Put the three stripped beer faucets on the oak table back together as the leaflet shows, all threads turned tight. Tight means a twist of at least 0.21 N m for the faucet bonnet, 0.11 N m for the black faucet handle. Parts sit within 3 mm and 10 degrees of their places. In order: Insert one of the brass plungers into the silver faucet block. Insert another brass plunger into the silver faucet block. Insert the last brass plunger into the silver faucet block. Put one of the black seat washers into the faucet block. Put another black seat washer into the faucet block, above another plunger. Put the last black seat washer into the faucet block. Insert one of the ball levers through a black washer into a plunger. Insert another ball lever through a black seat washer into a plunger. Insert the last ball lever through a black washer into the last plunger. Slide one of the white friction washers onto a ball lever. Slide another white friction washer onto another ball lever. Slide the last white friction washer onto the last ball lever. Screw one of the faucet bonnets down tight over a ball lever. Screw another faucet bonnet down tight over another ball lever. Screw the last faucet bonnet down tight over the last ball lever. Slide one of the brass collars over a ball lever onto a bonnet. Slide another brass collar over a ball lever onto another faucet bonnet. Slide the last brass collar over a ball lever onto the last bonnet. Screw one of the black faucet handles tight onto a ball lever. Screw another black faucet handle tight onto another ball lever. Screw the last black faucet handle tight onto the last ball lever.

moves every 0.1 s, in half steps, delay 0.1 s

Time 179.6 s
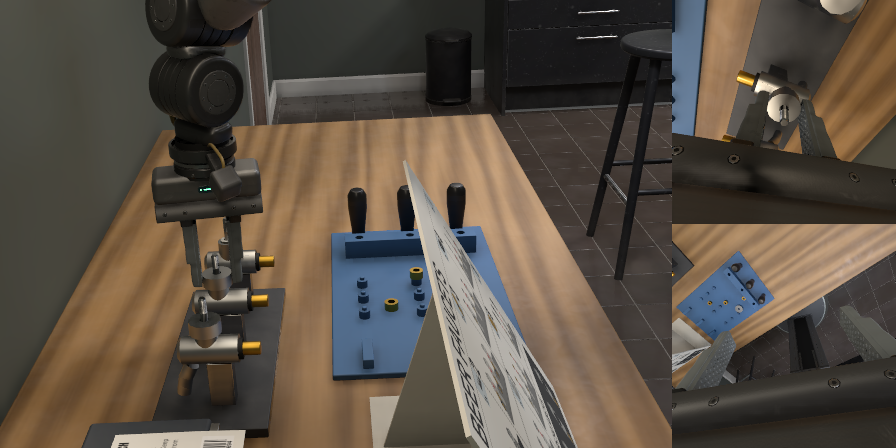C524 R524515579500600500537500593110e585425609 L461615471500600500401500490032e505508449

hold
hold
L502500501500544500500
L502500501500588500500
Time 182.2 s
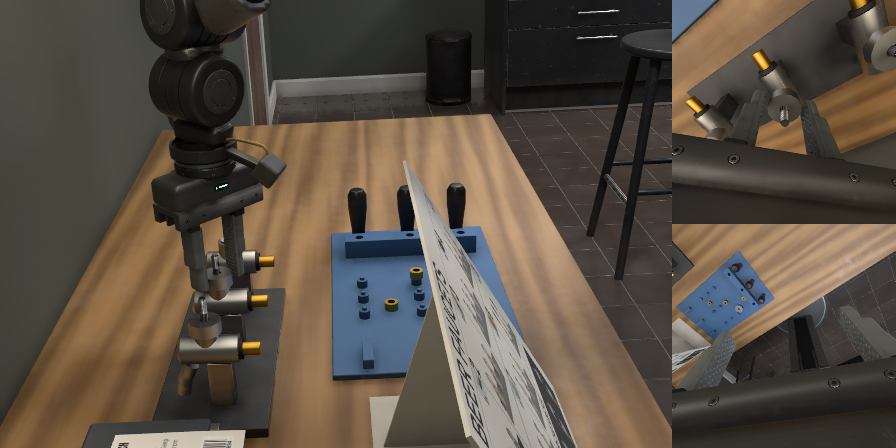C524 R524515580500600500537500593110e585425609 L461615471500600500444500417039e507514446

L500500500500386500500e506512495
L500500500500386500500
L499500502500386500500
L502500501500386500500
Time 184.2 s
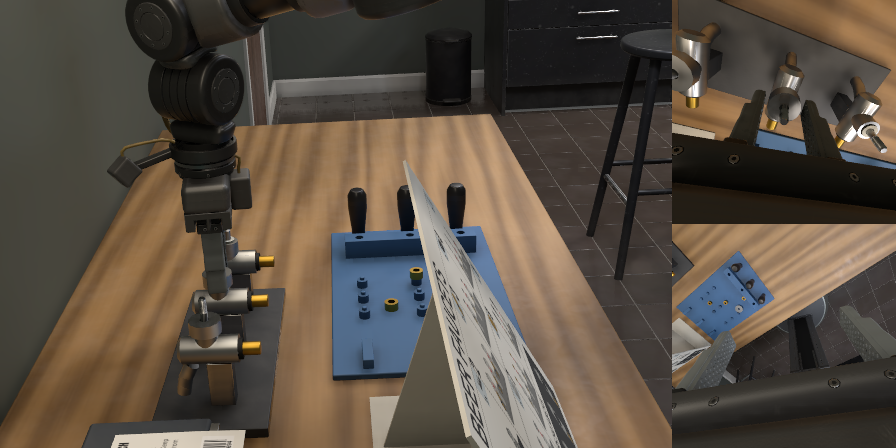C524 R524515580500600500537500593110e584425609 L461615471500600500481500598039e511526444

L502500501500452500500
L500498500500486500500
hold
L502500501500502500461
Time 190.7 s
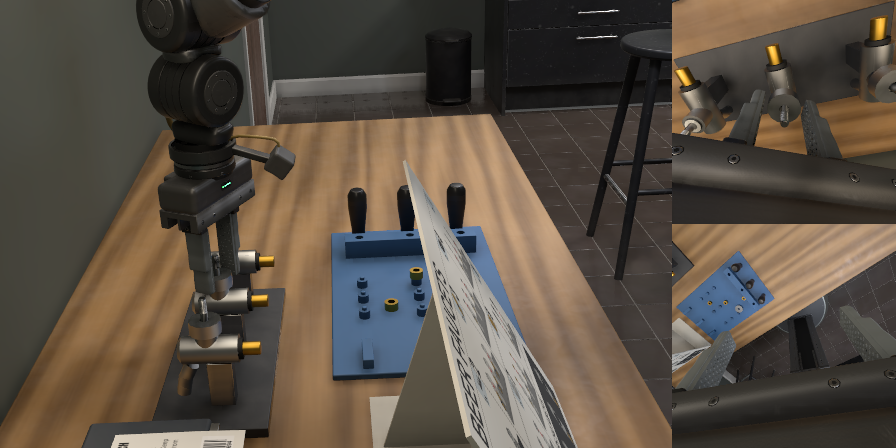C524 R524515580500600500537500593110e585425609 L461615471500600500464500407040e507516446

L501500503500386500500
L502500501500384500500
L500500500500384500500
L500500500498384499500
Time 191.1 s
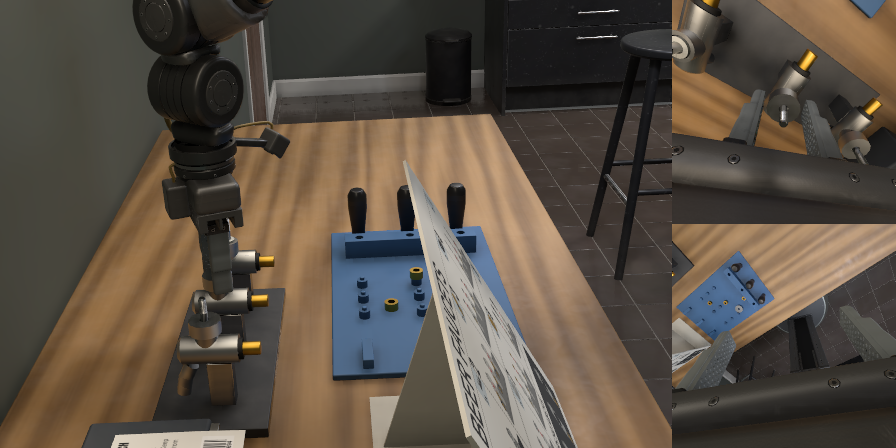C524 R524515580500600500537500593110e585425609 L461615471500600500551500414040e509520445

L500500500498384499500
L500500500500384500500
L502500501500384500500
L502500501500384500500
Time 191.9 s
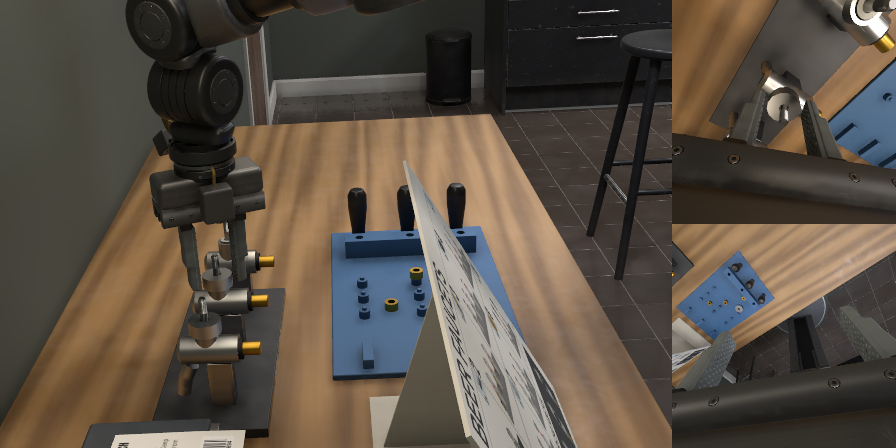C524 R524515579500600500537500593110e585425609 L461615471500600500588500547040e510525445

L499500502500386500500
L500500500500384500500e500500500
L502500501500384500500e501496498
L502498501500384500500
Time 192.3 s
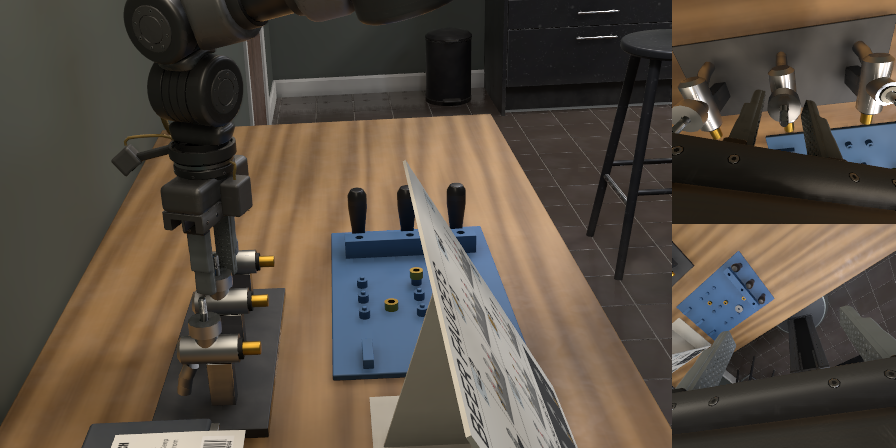C524 R524515580500600500537500593110e585425609 L461615471500600500526500596040e511526445

L500498500500384500500
L500500500500390500500
L500500500500428500500
hold
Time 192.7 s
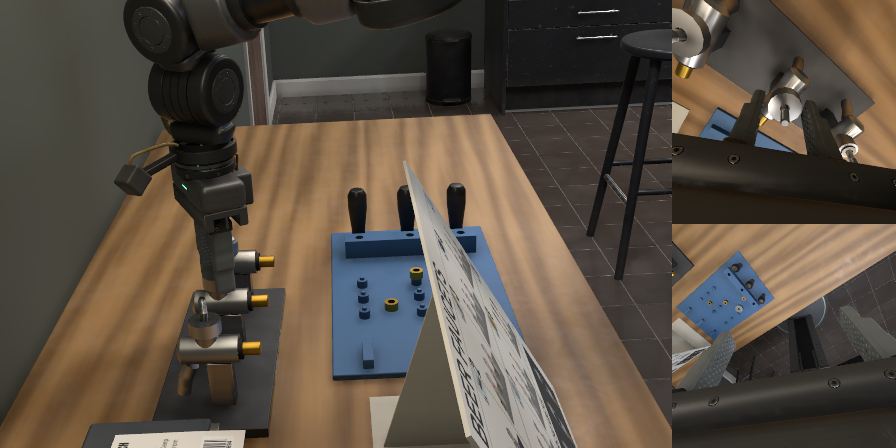C524 R524515580500600500537500593110e585425609 L461615471500600500449500586039e511528445

L500500500
L500500500500500500461
hold
hold
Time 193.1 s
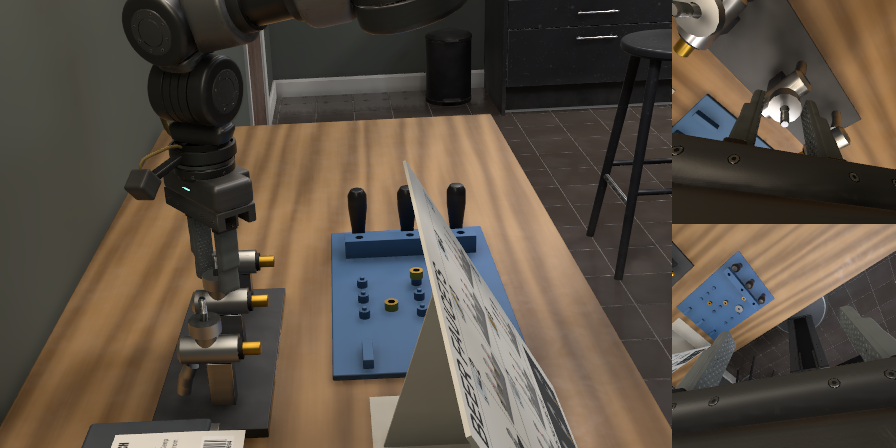C524 R524515580500600500537500593110e585425609 L461615471500600500438500579039e511528445

hold
L502500501500508500500
L502500501500544500500
L502500501500584500500
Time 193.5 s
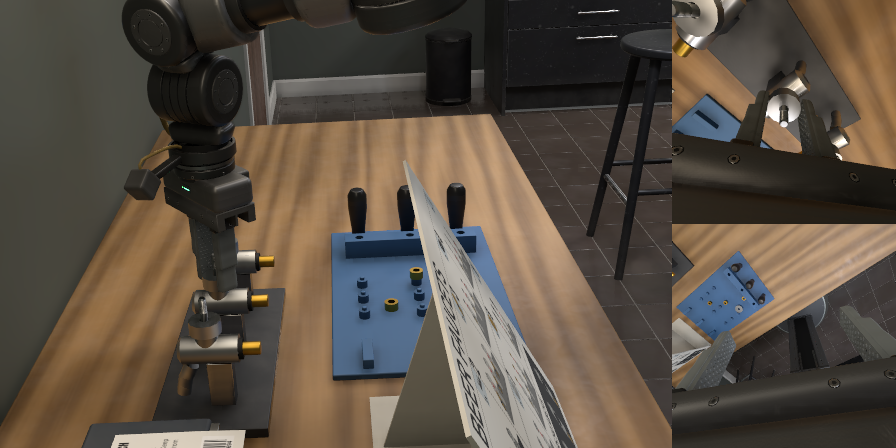C524 R524515580500600500537500593110e585425609 L461615471500600500440500580032e511528445

L500500500500604500500e496482499
L500500500500610500500
L500500500500610500500
L500498500500610500500
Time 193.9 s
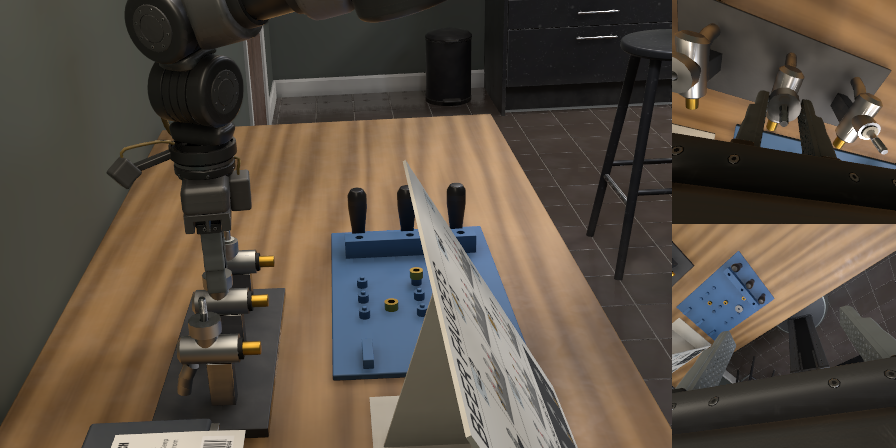C524 R524515580500600500537500593110e585425609 L461615471500600500501500600032e510526445

L502498501500610500500
L502498501500610500500
L502498501500610500500e493480502
L502498501500612500500
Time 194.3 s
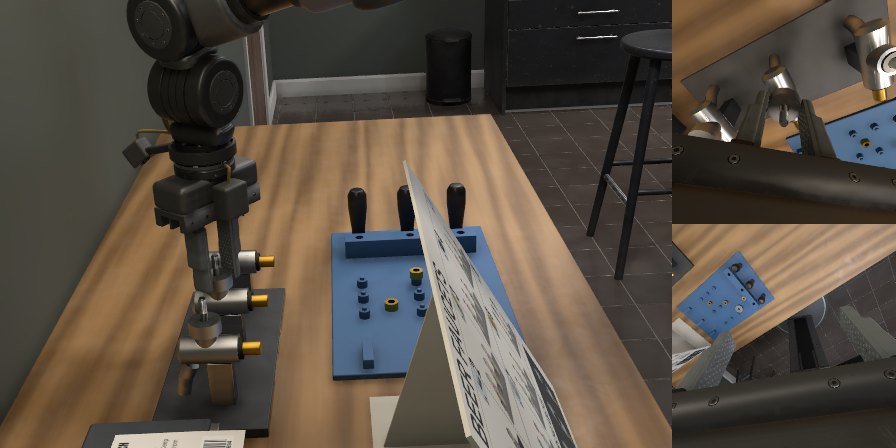C524 R524515579500600500537500593110e585425609 L461615471500600500570500571032e510523445

L502498501500612500500
L502498501500612500500
L502498501500612500500
L502498501500612500500
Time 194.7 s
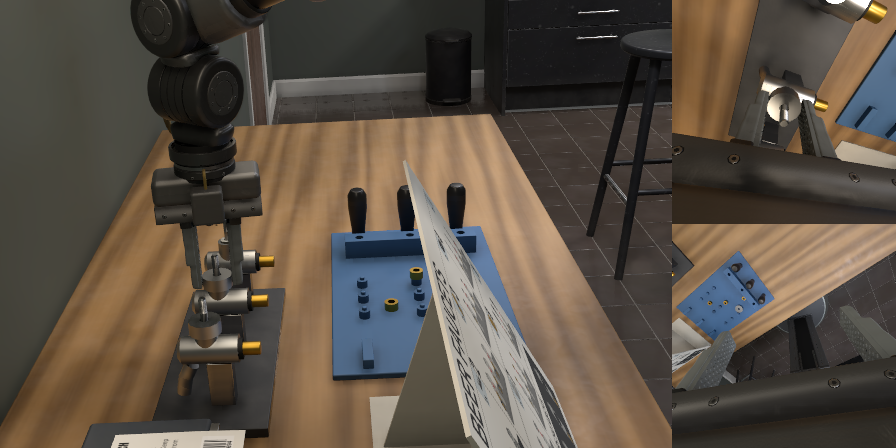C524 R524515579500600500537500593110e585425609 L461615471500600500600500502033e509520445

L501498503500612500500
L502498501500606500500e494482505
L502498501500570500500
hold
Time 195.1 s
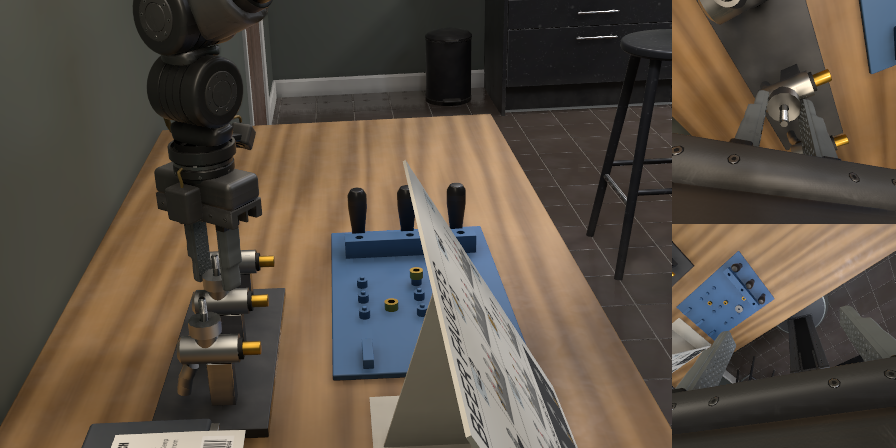C524 R524515580500600500537500593110e585425609 L461615471500600500574500433032e508517446

hold
L502500501500502500500
hold
L502500501500502500510
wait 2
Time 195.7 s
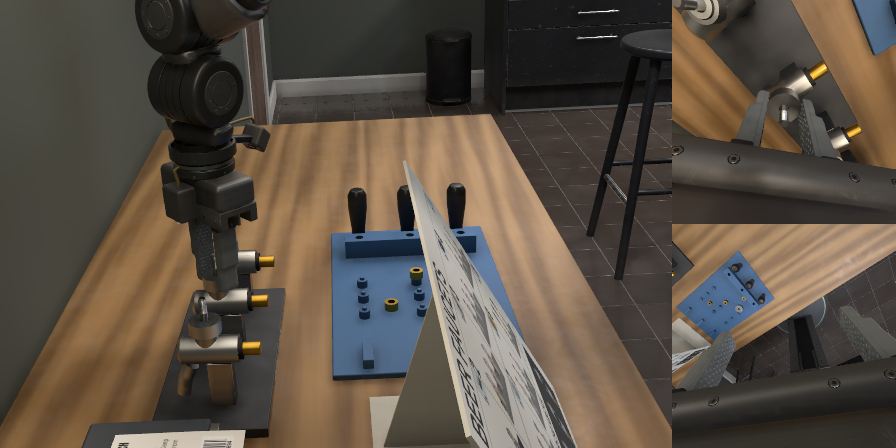C524 R524515580500600500537500593110e585425609 L461615471500600500565500424032e508516446

hold
L500498500
hold
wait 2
L500486500
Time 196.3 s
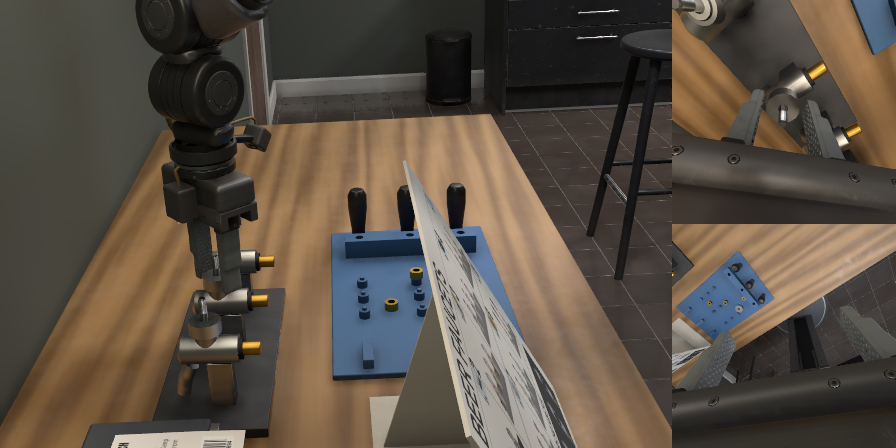C524 R524515580500600500537500593110e585425609 L461615471500600500565500424042e508516446

L500470500
L502448501
L507436504
L525442514498494499500
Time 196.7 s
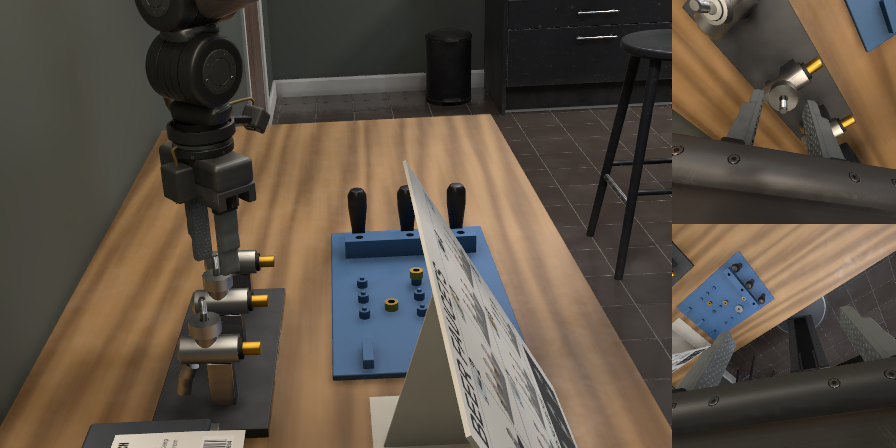C524 R524515580500600500537500593110e585425609 L461608471500600500565500424042e508513444

L546460529498486499500
L570480543500476500500e515488473
L586498554501468498500
L597512559501462498500
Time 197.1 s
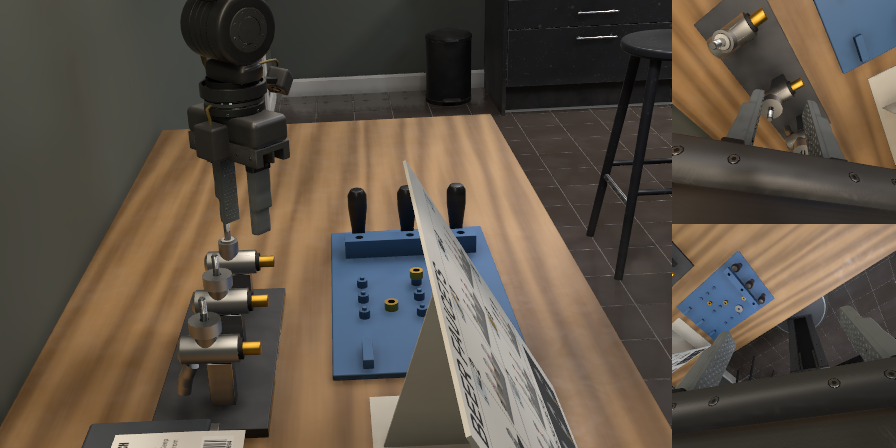C524 R524515580500600500537500593110e585425609 L471601478499600500574500432042e511509439

L599520560501460498500
L601528561500460500500
L599532560500460500500
L596534561501460498500
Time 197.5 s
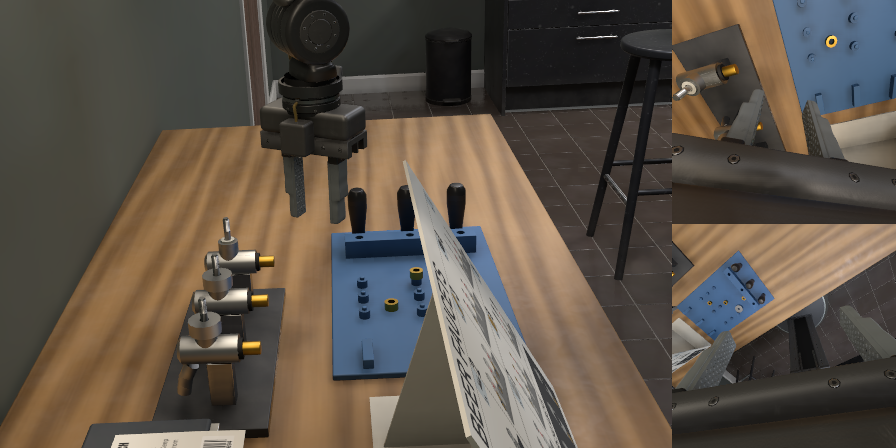C524 R524515579500600500537500593110e585425609 L494606491499600499591500458042e511514439

L594536561503458499500e485532535
L595542559501458498500
L595544557501460498503e480540557
L590548555501462498500e480544563
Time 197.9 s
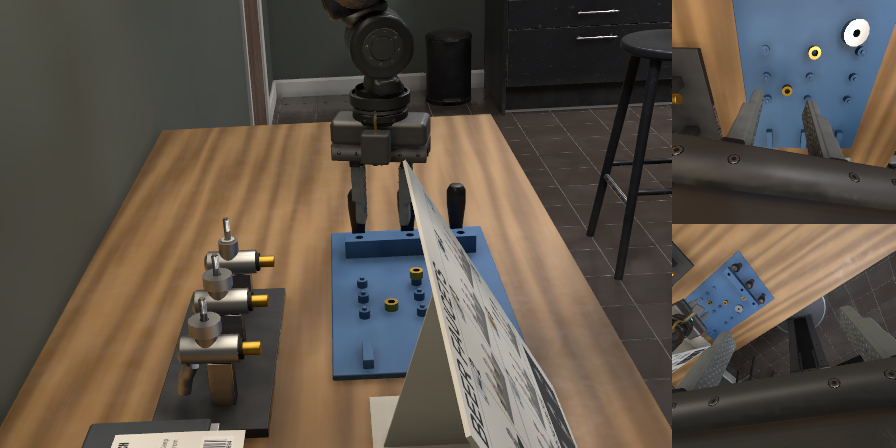C524 R524515579500600500537500593110e585426609 L510613502500600500598500482042e509520445

L583550551500466500500
L572550543500472500500
L560546535500478500500
L542538526502484501500
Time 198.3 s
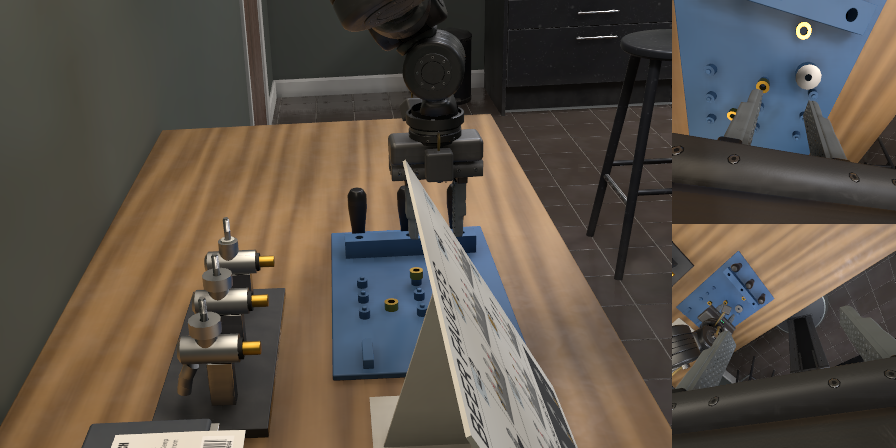C524 R524515580500600500537500593110e585426609 L526623511500600500600500504045e506530458

L530532518502490501500
L516520509
L509514505501498498500
hold
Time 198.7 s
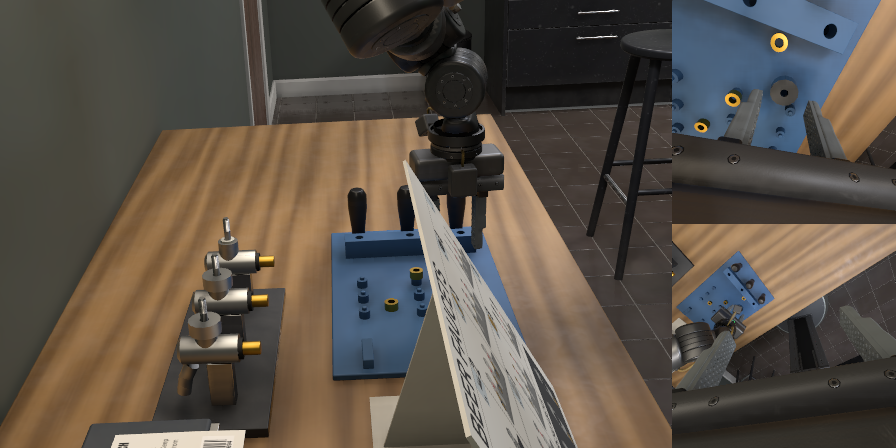C524 R524515580500600500537500593110e585426609 L532629515500600500599500511045e506537464

hold
hold
L500508500
L500520500
L501530498
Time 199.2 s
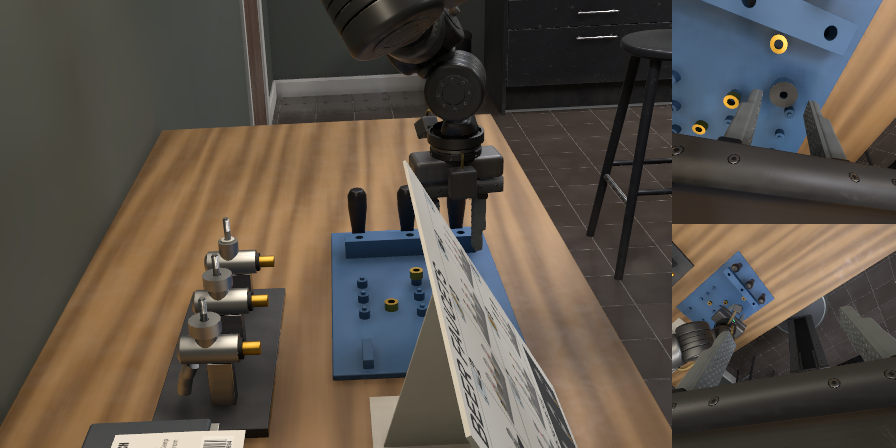C524 R524515580500600500537500593110e585426609 L532630515501600500599499511045e507538464

L500532500
L500526500
L500518500
L500510500
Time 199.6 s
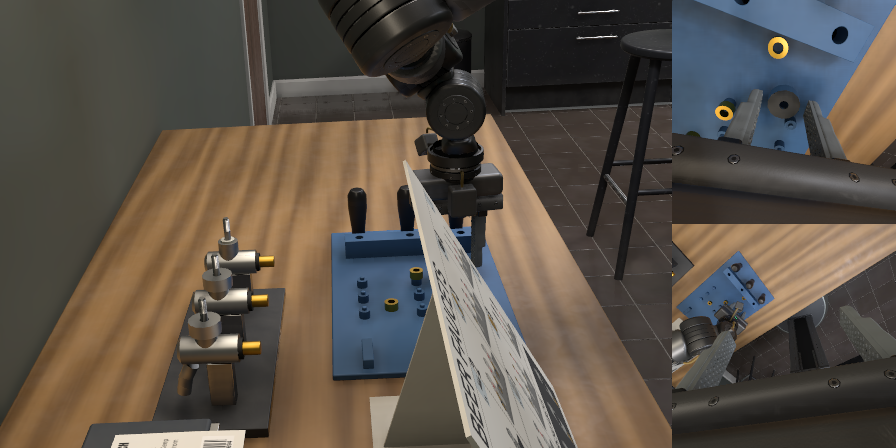C524 R524515580500600500537500593110e585426609 L532636515501600500599499511045e508542463

hold
hold
L500498500500500500460
L500500500500500500460
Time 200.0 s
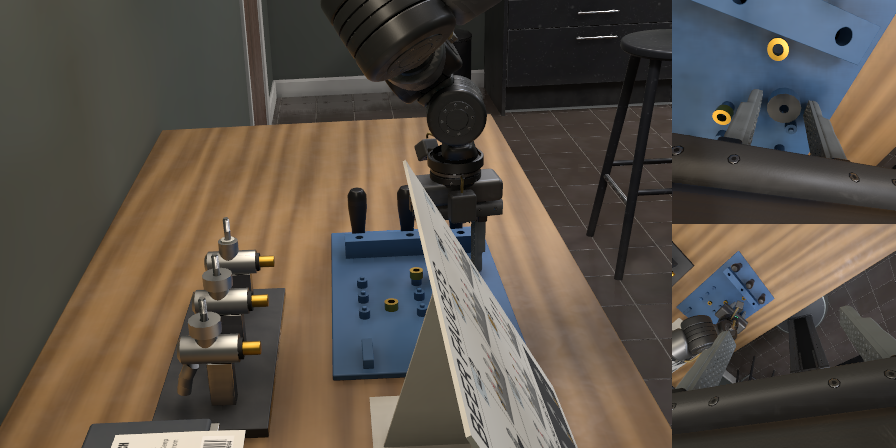C524 R524515580500600500537500593110e585426609 L532637515501600500599499511045e509542463

L500500500500500500460
L500500500500500500465
hold
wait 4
L502488501
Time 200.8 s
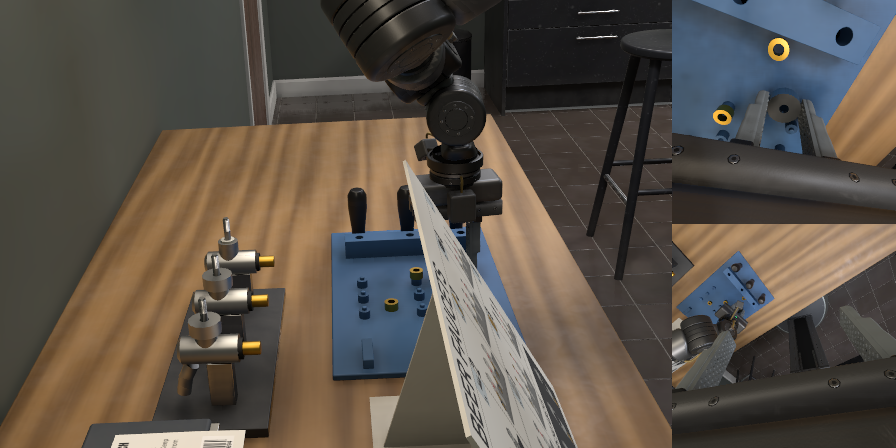C524 R524515580500600500537500593110e585426609 L532637515501600500599499511032e509542463

L498474499
L485452495499496502500
L469434492500490500500e482444490
L445426487498478499500
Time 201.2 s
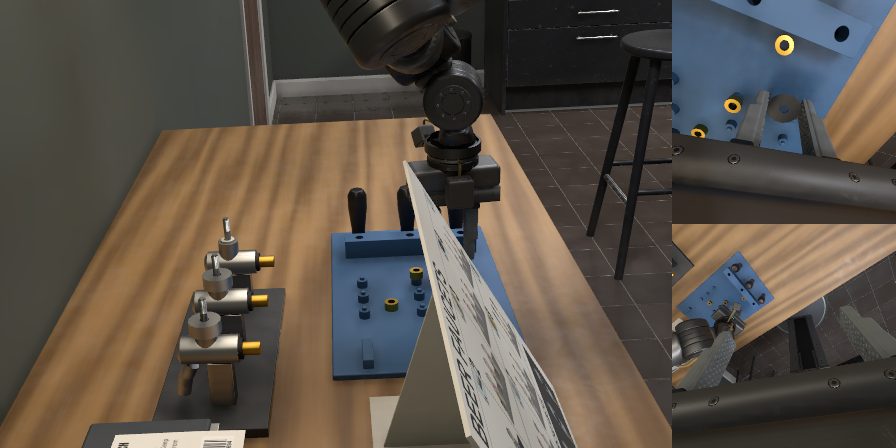C524 R524515580500600500537500593110e585426609 L530631514500600501599500513032e508539462

L424430481498470499500
L413438477500466500500
L407442475500464500500e494428465
L405446475500464500500e495430475
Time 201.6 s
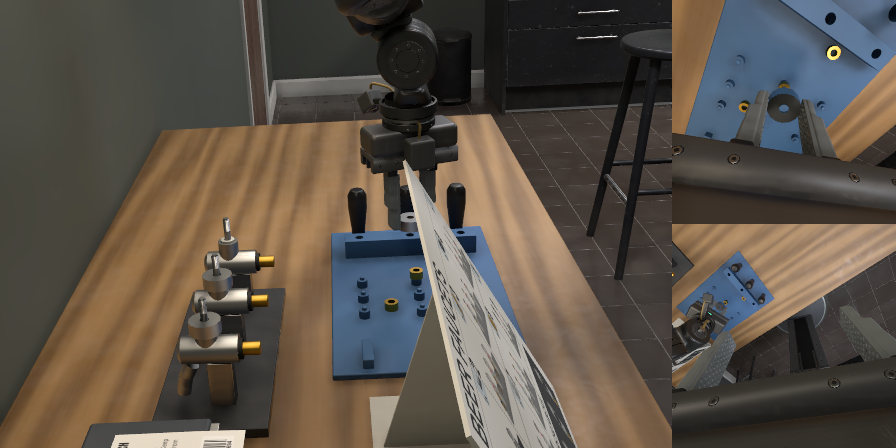C524 R524515580500600500537500593110e584425609 L515617510500600500594500533032e505526456

L401450475500464500500e498442479
L401454475500464500500
L399456473499464502500
L399460473499466502500
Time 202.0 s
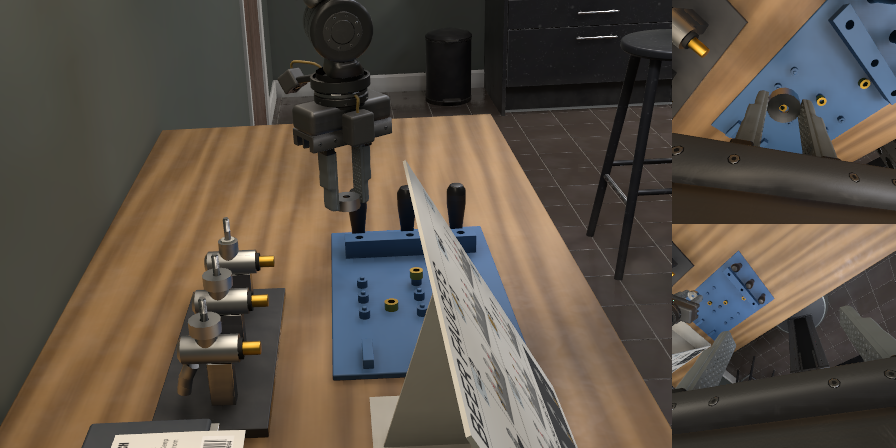C524 R524515580500600500537500593110e585425609 L492606504500600500581499558032e505513450

L398466472499466502500
L401474475498468499500
L408482478498472499500
L424492483499478502500e487480527
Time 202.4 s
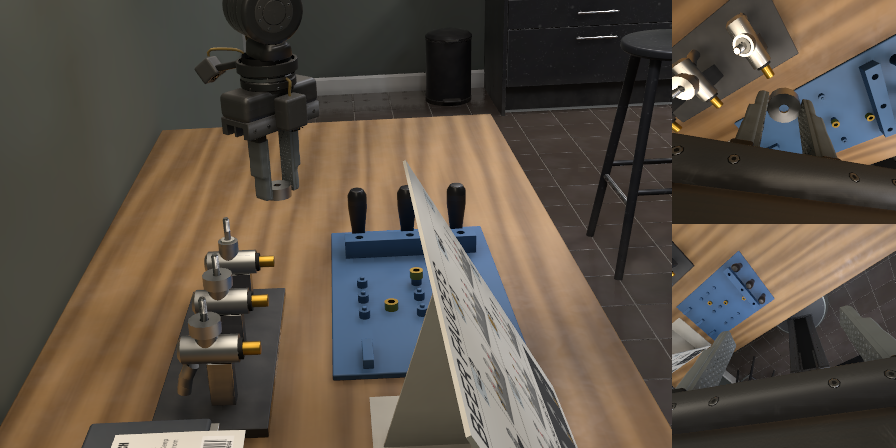C524 R524515579500600500537500593110e585425609 L474601500501600500568499573032e504510451

L438498483499482502500e490482524
L454502488499488502500e490486524
L468506490e495502517
L483506495499498502500e495504511
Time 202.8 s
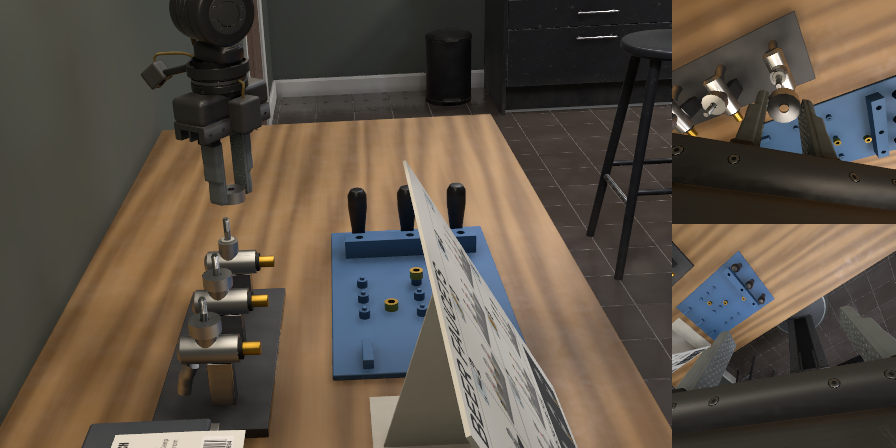C524 R524515580500600500537500593110e585426609 L462601496500600500559500581032e502507457

L494506498
L497502501
hold
hold
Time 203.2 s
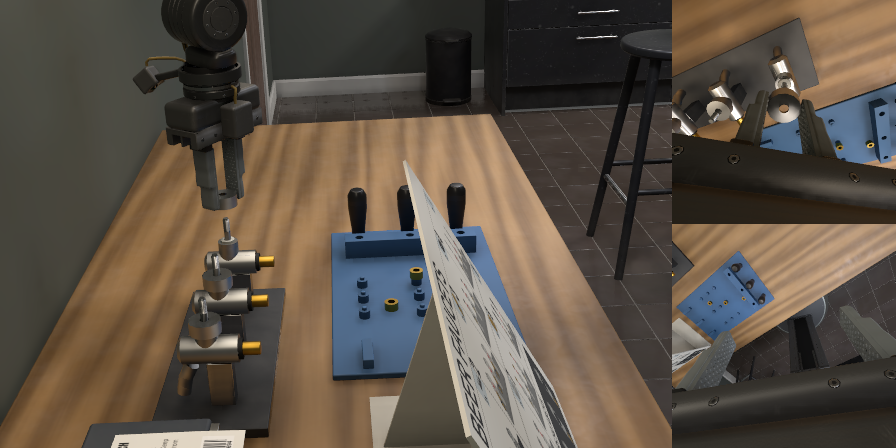C524 R524515580500600500537500593110e584425609 L461602496500600500559500581032e502508458

hold
L502508501
L502518501
L502524501
L500524500
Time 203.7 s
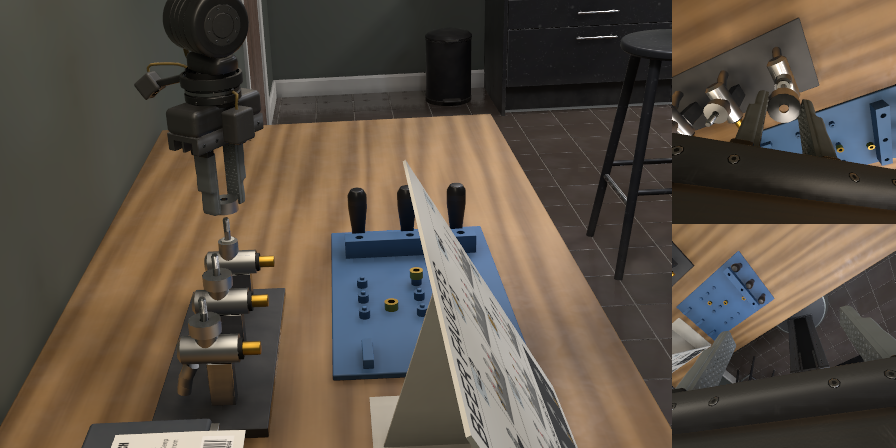C524 R524515580500600500537500593110e584425609 L461604496500600500559500581032e502509459

L500530500
L500534500
L500534500
L500528500
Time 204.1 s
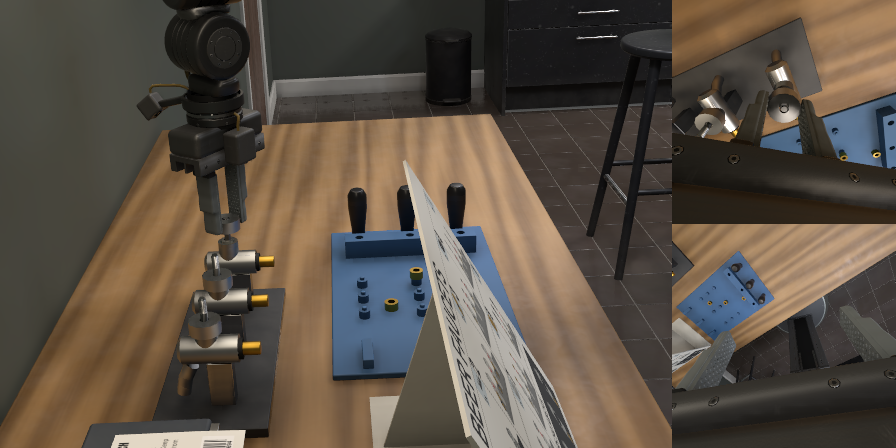C524 R524515580500600500537500593110e584425609 L461610496500600500559500581032e501513460

L500520500
L500514500
hold
L500502500
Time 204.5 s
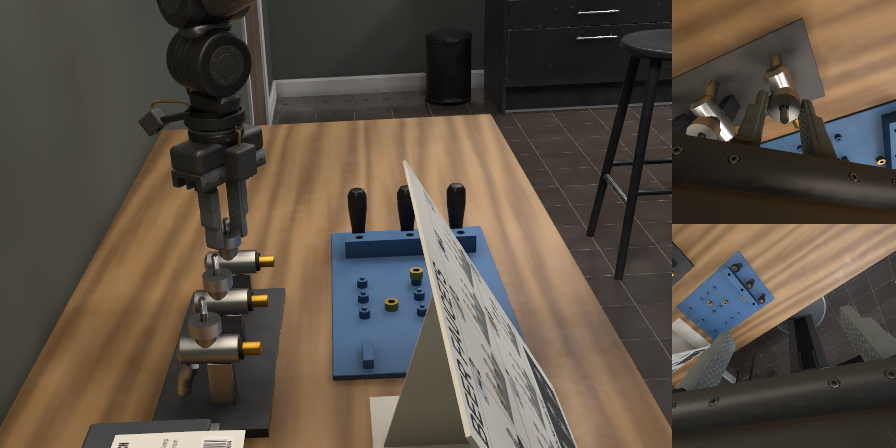C524 R524515580500600500537500593110e584425609 L461614496500600500559500581032e501516461

hold
hold
L500502500500546500500
L500502500500592500500e496478507
L500502500500618500500
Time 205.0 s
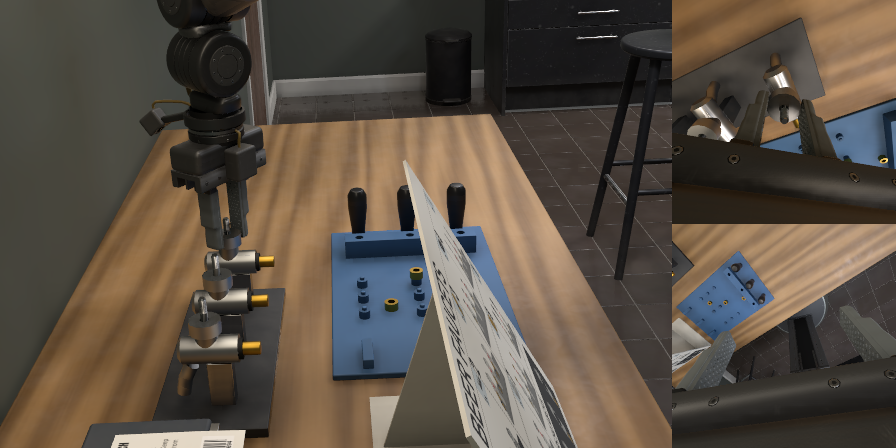C524 R524515580500600500537500593110e584425609 L461614496500600500566500575032e501515461

L500502500500618500500
L500502500500618500500
L500502500500618500500
L500502500500618500500
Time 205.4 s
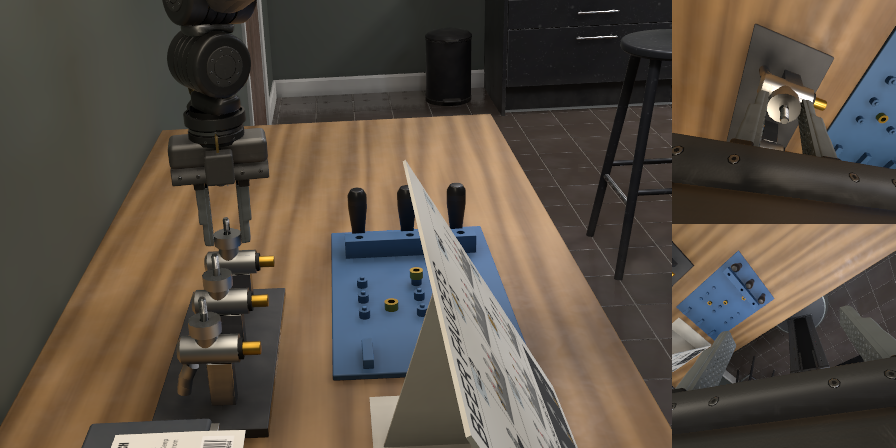C524 R524515580500600500537500593110e584425609 L461614496500600500600500502032e500511463

L500500500500618500500e498490506
L500500500499618502500e497498501
L500500500499620502500e499504497
L500500500500620500500
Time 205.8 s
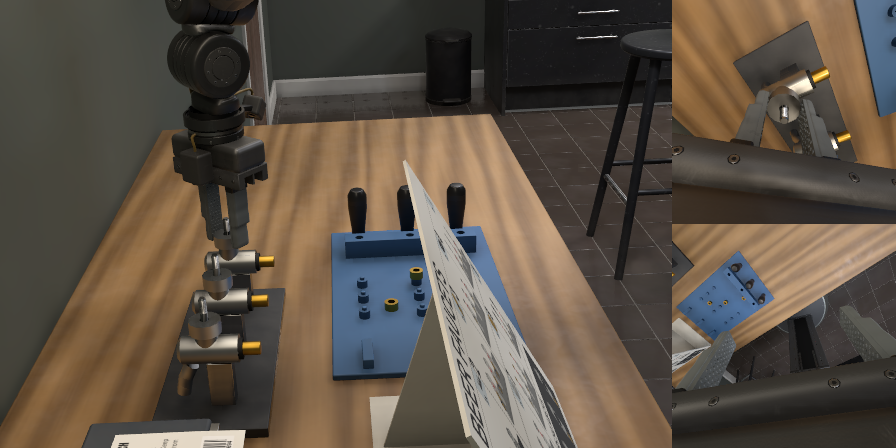C524 R524515580500600500537500593110e584425609 L461614496500600500569500428032e500509464

L500500500500618500500e500502500
L500500500500618500500
L500500500500618500500e501504498
L500500500499620502500
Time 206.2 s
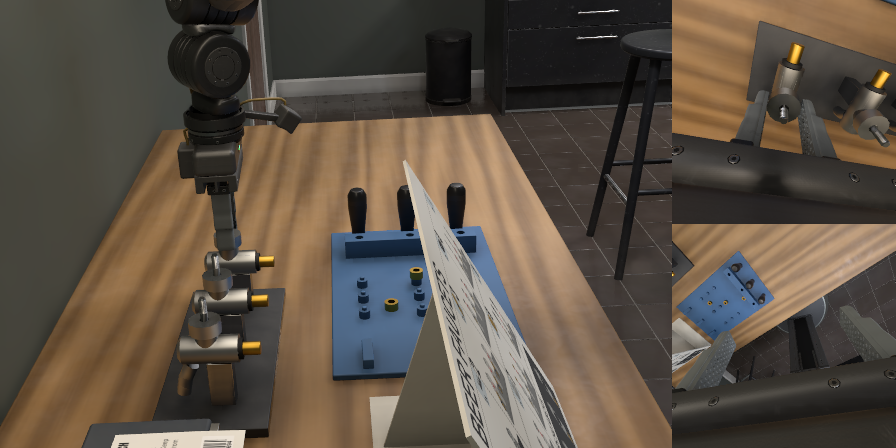C524 R524515580500600500537500593110e584425609 L461614496500600500493500400032e500508465

L500500500500618500500e503502497
L500500500500618500500
L500500500500618500500e497502501
L500500500500620500500e500502500
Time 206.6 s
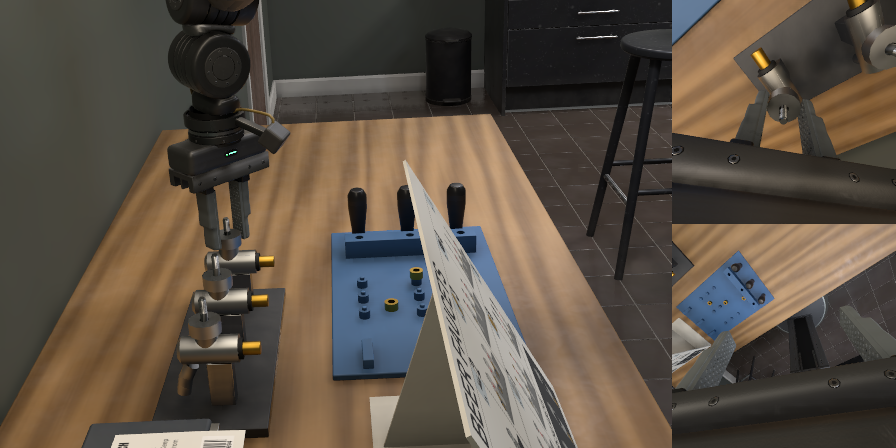C524 R524515580500600500537500593110e585426609 L461615496500600500421500438032e500508465

L500500500500620500500e501504498
L500500500500620500500e500502500
L500500500500618500500
L500500500500618500500
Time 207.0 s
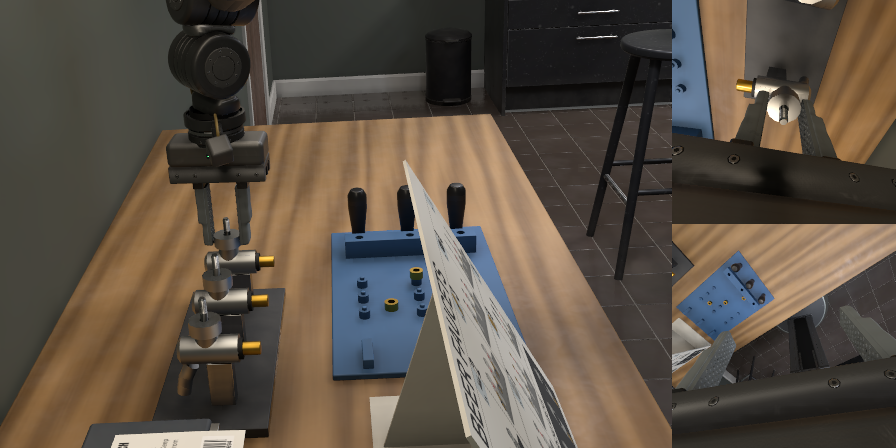C524 R524515580500600500537500593110e585426609 L461615496500600500401500517032e500509465

L500500500500612500500
L500500500500572500500
L500500500500530500500
hold
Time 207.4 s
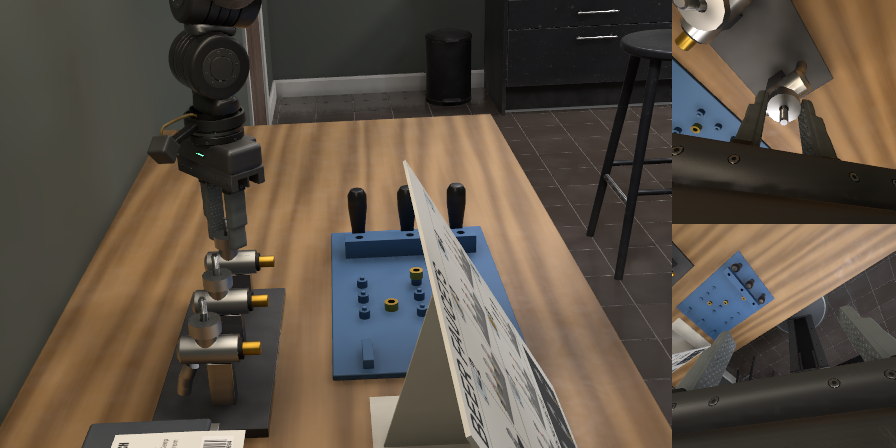C524 R524515580500600500537500593110e584425609 L461615496500600500437500577032e499505467

hold
hold
L500500500500500500510
L500500500500500500507
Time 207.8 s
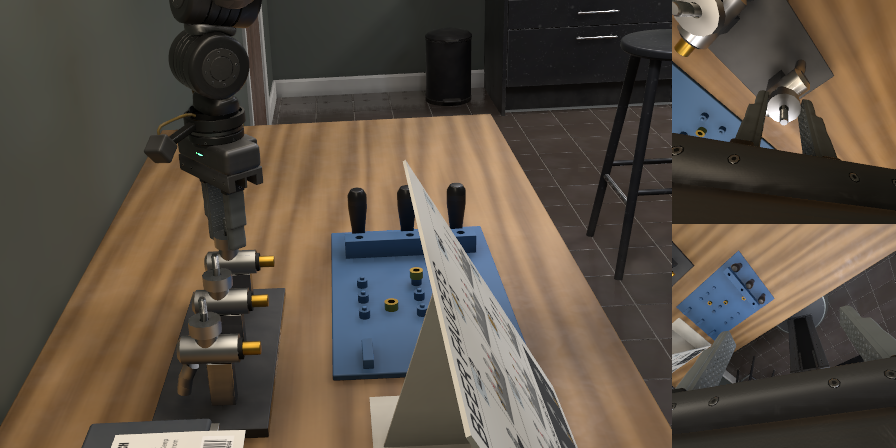C524 R524515580500600500537500593110e584425609 L461615496500600500439500579032e499505467

hold
hold
L502498501500476500500
L502498501500436500500
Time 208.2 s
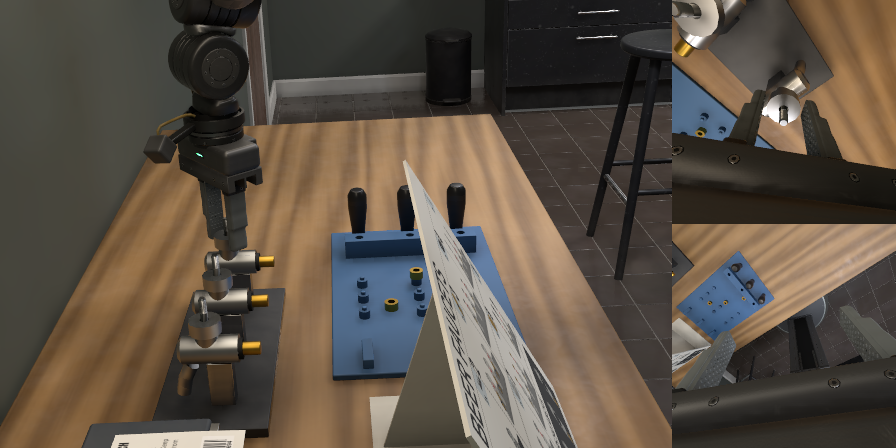C524 R524515580500600500537500593110e584425609 L461615496500600500438500578039e499505467

L500500500500404500500
L500500500500392500500
L500500500500390500500
L500500500500388500500
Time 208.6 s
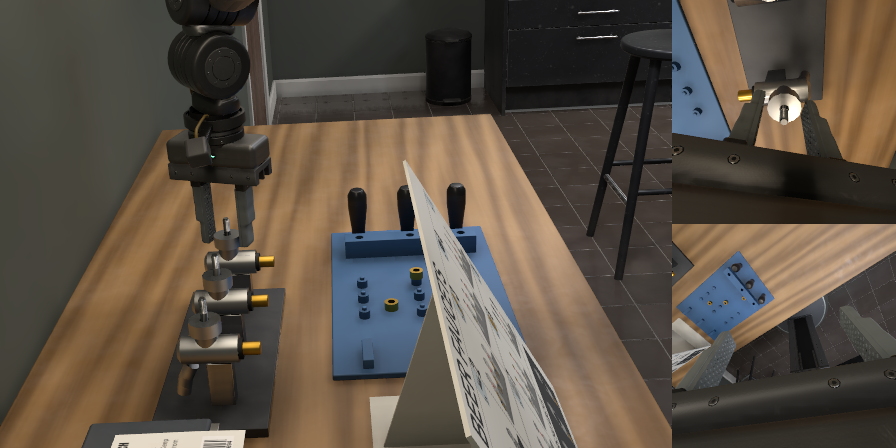C524 R524515580500600500537500593110e584425609 L461614496500600500401500515039e500510464

L500500500500388500500
L500500500500390500500
L499500502500390500500
L502500501500390500500
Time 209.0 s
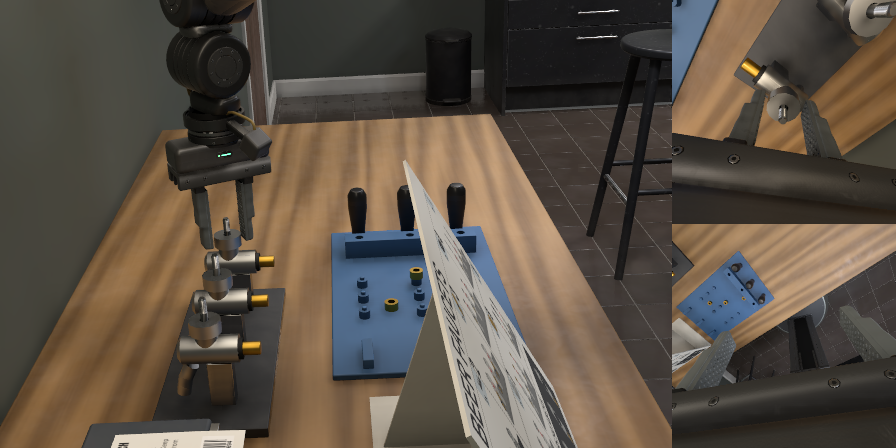C524 R524515580500600500537500593110e584425609 L461615496500600500414500449039e501513462

L500500500500390500500
L500500500500390500500
L500500500498390499500
L500498500498390499500
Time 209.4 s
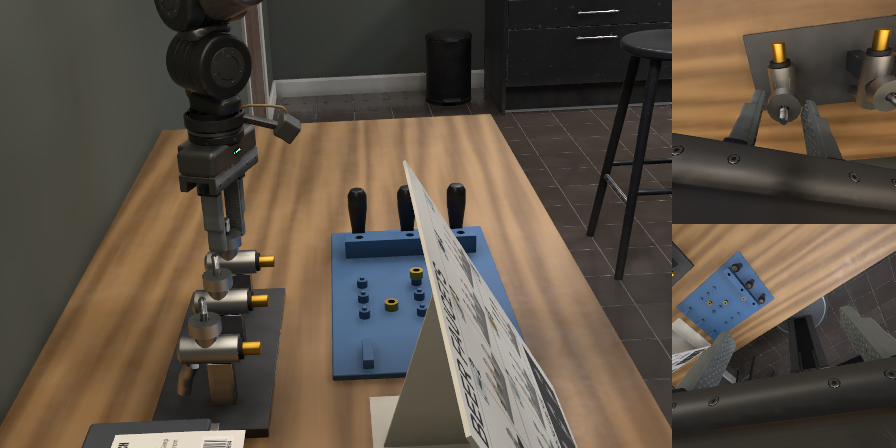C524 R524515580500600500537500593110e584425609 L461615496500600500474500403039e502518461

L502500501500390500500
L500500500500390500500
L500500500500390500500e503512499
L501500503500392500500
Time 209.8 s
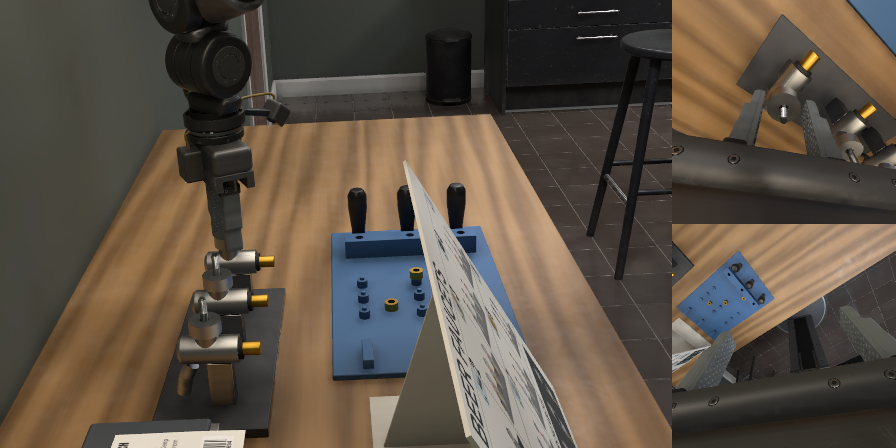C524 R524515580500600500537500593110e584425609 L461615496500600500550500413039e503522460

L502500501500390500500
L500500500500390500500e503510499
L500500500500390500500e500502500
L500498500500390500500
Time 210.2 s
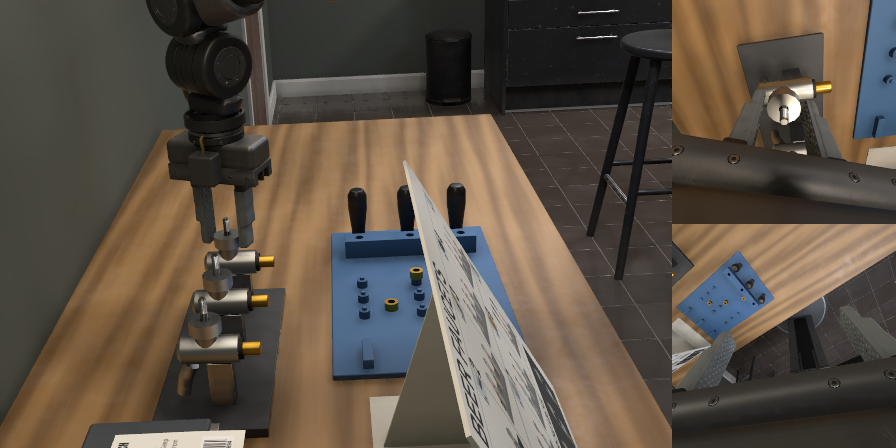C524 R524515580500600500537500593110e585425609 L461615496500600500596500473039e504524460

L502498501500412500500e500502500
L502500501500454500500
L499500502500488500500
hold
